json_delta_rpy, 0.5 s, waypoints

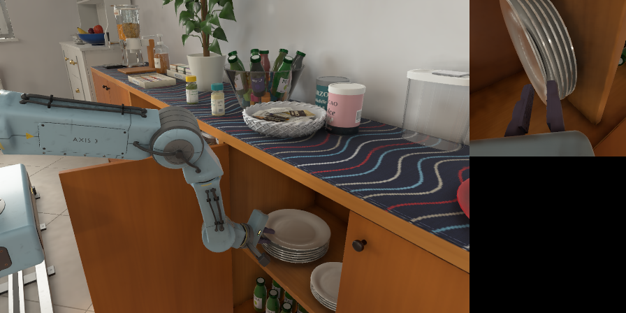R 726 -57 70, 87 0 -50, -50 0 -87, 20. Base. Camera 215 -663 676, 51 77 -39, 83 -56 -2

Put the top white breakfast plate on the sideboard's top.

{"arm": {"position": {"x": 2.6, "y": 0.3, "z": 4.6}, "rotation": {"roll": 0.2, "pitch": -2.7, "yaw": 0.0}}, "base": {"forward": 0.0, "left": 0.2, "turn_left": 0.0}}
